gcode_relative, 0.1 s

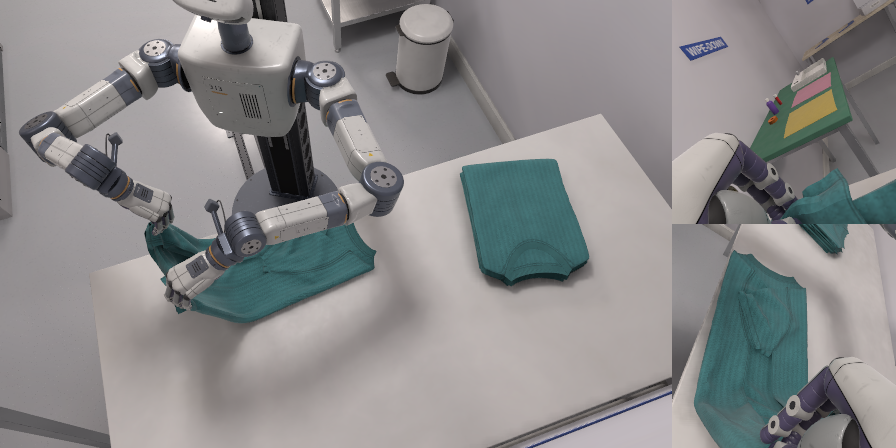R 498 -86 256, 13 -16 -98, -17 97 -18, 0, tips 13 39 125, 25 48 125, 4 50 125, -13 47 122, -28 49 109. L 660 28 257, 24 -34 -91, -66 63 -42, 0, tips 14 -39 125, 20 -54 126, 4 -53 127, -13 -47 122, -28 -49 109. Base. Camera 972 482 1333, -45 -13 -89, -21 98 -4

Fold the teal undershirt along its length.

T1 G91 G1 X-2.2 Y-8.5 Z0.4 A-0.1 B0.3 C-0.6 S0.0
T2 G91 G1 X0.3 Y-11.5 Z0.2 A0.4 B0.0 C-0.7 S0.0
M100 (base) 0.0 0.0 1.0
